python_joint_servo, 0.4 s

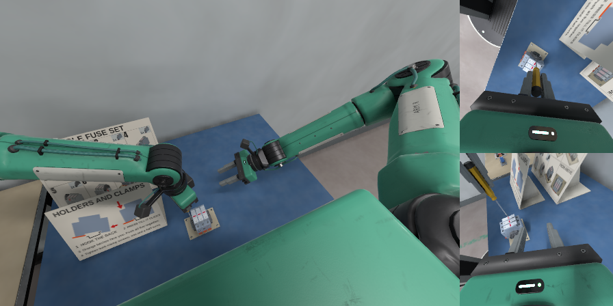R joints 94 58 -138 119 -145 -10 -152, 464 -151 152, 22 84 -50, 97 -26 -1, 44. L joints 94 17 -109 122 83 -72 -142, 390 1 201, 1 -1 -100, 92 38 0, 17. Torso joints 738. Base. Camera 125 -33 724, 58 -26 -77, -40 -92 0
right.servo_j([1.634, 1.004, -2.400, 2.076, -2.527, -0.175, -2.650])
right.gripper.move(0.044)
left.servo_j([1.648, 0.303, -1.902, 2.131, 1.455, -1.262, -2.487])
left.gripper.move(0.017)
torso.move(0.738)
base.move(0.000, 0.000, 0.000)

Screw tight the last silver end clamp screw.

right.servo_j([1.640, 1.004, -2.404, 2.078, -2.527, -0.175, -2.647])
left.servo_j([1.666, 0.296, -1.925, 2.127, 1.469, -1.237, -2.768])
left.gripper.move(0.000)
torso.move(0.736)
